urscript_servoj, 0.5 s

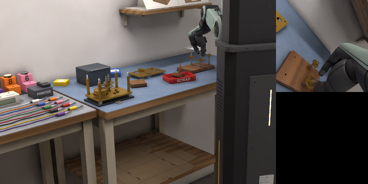R joints 6 9 91 5 -51 -33, 683 -54 93, 24 -27 -93, 93 34 14, 6, tips 19 38 148, 21 74 150, 8 52 89, -13 48 79. Torso joints 809. Base. Camera -1269 537 510, 95 -14 -29, -15 -99 -4
servoj([0.1132, 0.1523, 1.5840, 0.0885, -0.8869, -0.5805])
rq_move(242)
set_thumb([0.019, 0.038, 0.148])
set_index([0.021, 0.074, 0.150])
set_middle([0.008, 0.052, 0.089])
set_ring([-0.013, 0.048, 0.079])
set_torso([0.809])
set_base([0.000, 0.000, 0.0000])

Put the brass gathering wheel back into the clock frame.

servoj([0.1133, 0.1510, 1.5386, 0.0923, -0.8392, -0.5864])
rq_move(241)
set_base([0.000, 0.000, 0.0004])
